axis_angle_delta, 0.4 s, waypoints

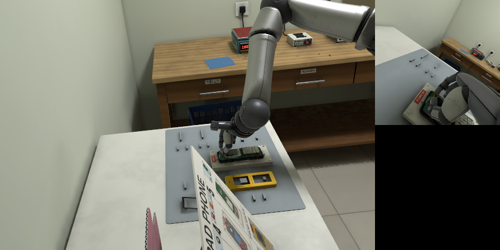R 459 -285 859, 33 -6 -94, -18 -98 0, 4, tips 15 27 90, 15 49 92, 6 38 53, -8 36 47. Base. Camera 696 491 1418, -16 -85 -50, -97 24 -9

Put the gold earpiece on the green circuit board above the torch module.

position: 0.2 0.1 -0.3; rotation: 0.48 -0.75 0.46 0.2; gripper: 0.0; thumb: 0.0 0.3 -0.2; index: 0.0 -0.2 -0.1; middle: 0.0 -0.1 0.2; ring: 0.0 0.0 0.1
base: 0.0 0.0 0.0
